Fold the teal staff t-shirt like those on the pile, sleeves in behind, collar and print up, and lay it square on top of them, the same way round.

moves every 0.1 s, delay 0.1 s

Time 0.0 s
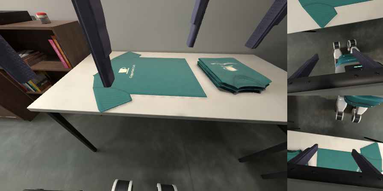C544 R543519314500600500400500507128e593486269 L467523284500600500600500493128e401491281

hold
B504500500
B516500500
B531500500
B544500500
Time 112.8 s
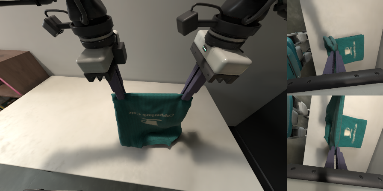C544 R532556308494599514503486599006e605514280 L479557309507599513502487599007e401497286

R496490479 L496489480
R496490481e499488495 L496491481
R497491483e501485492 L497492482
R497493484e501484491 L497492484
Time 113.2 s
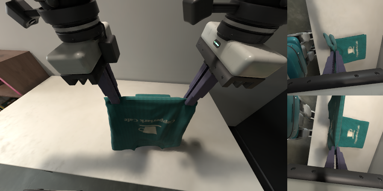C544 R531552298494599514503487599006e605510278 L478552300507599513503487599007e399495283

R497494486e501488493 L498493486
R498496491e500495497 L499497491
Re500499499
hold
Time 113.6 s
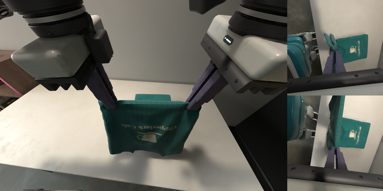C544 R530549293494599513503487599006e605505275 L477549294507599513502487599007e398493281

R500500501499500500500
R500500500
hold
hold
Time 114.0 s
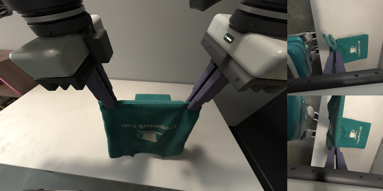C544 R530549293494599512503488599006e605505275 L477549294507599512502487599007e398493281

L500499501
hold
hold
hold
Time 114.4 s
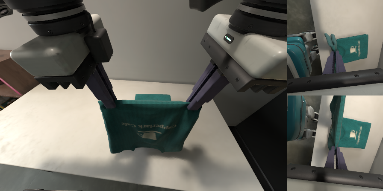C544 R530549293494599512503488599006e605505275 L477549294507599512503487599007e398493281

hold
B500500499
B499500495
B498500488
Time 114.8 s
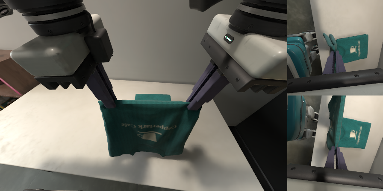C544 R530549293494599512503488599006e605505275 L477549294507599512503487599007e398493281

B498500481
B497500475
R501500500 B496500469
B495500463
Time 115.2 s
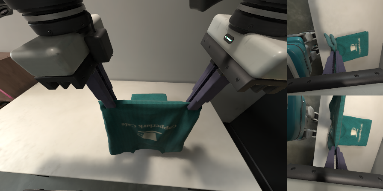C544 R530549293494599512503488599006e605505275 L477549294507599512503487599007e398493281

B494500458
L501500500 B493500452
B493501447
B492501442
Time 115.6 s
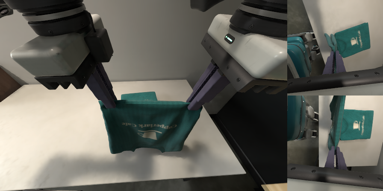C544 R530549293494599512503488599006e605505275 L477549294507599512503488599007e398493281

B491500437
B491500433
B491501430
B490501426
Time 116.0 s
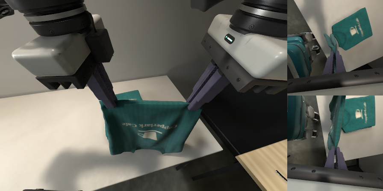C544 R530549293494599512503488599006e605505275 L477549294507599512502488599007e398493281

B489501423
R501499499 B489501421
L501499500 B489501419
R500500500 B489501418
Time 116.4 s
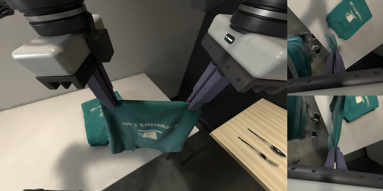C544 R530549293494599512503488599006e605505275 L477549294507599512502488599007e398493281

B489501417
B489501417
B489500417
B489500417
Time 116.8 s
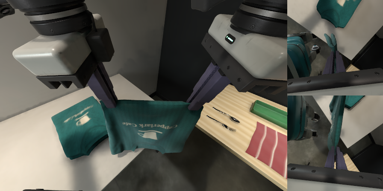C544 R530549292494599512503488599006e605505275 L477549294507599512502488599007e398493281

B489501418
B489501420
B489501423
B490501426
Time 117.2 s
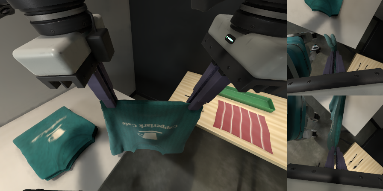C544 R530549292494599512503488599006e605505275 L477549294507599512502488599007e398493281

B491501428
B491500431
B491500436
L500500499 B492501441
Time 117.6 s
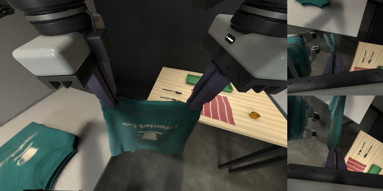C544 R530549292494599512503488599006e606505275 L477549294507599512502488599007e398493281

B493501445
B493500450
B494500455
B495500461
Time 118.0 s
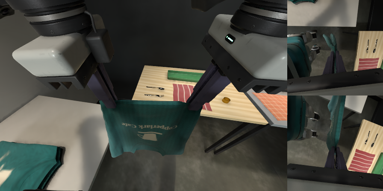C544 R530549292494599512503488599006e606505275 L477549294507599512502488599007e398493281

R499500500 L499500500 B495500467
B496500473
B497500479
B498500486
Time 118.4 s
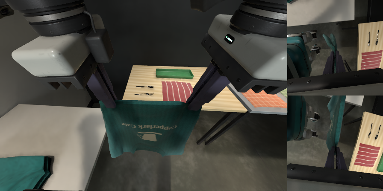C544 R530549292494599512503488599006e605505275 L477549294507599512502488599007e398493281

R499499501 L499500500 B499500492
B498500498
B493500500
R500500499 B483500500
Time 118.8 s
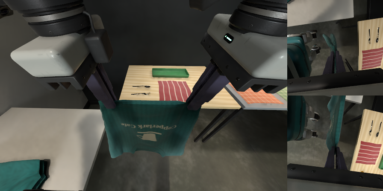C544 R530549293494599512503488599006e605505275 L477549294507599512502488599007e398493281

B473500500
B464500500
B456500500
B449500500
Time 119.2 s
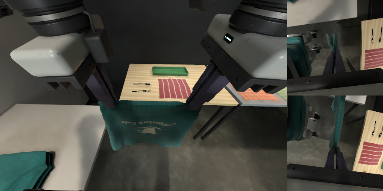C544 R530549293494599512503488599006e605505275 L477549294507599512502488599007e398493281

L500499499 B444500500
B439500500
B435500500
B433500500
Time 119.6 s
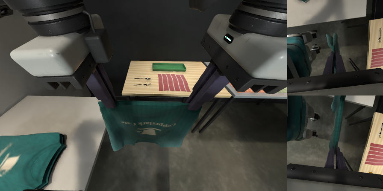C544 R530549293494599512503488599006e605505275 L477549294507599512502488599007e398493281

B433500500
B433500500
B435500499
B438500499
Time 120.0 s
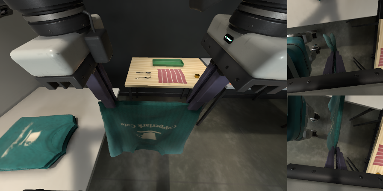C544 R530549293494599512503488599006e605505275 L477549294507599512502487599007e398493281

B443500500
B448500500
B455500500
B463500500
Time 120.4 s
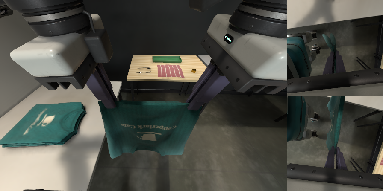C544 R530549293494599513503488599006e605505276 L477549294507599512502487599007e398493281

B472500500
L500500502499500500500 B480500500
B489500500
B497500502
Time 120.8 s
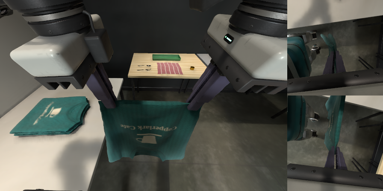C544 R530549293494599513503487599006e605505276 L477549294507599512502488599007e398493281

B501500506
L500501501 B501500512
B500500519
B499500526
